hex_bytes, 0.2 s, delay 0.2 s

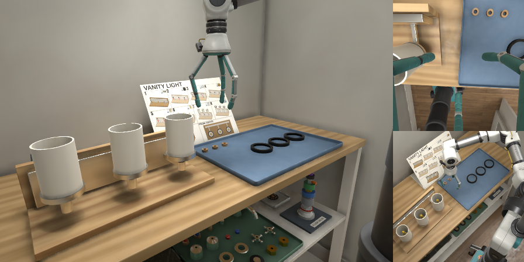R 59 142 741, 0 100 0, 99 0 14, 99, tips 0 -56 199, 48 28 199, -49 28 200. Base. Camera 369, -1 30 95, 100 3 0

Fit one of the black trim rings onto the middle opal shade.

9039CB9288008008006D9800800800800800800800800800800800800
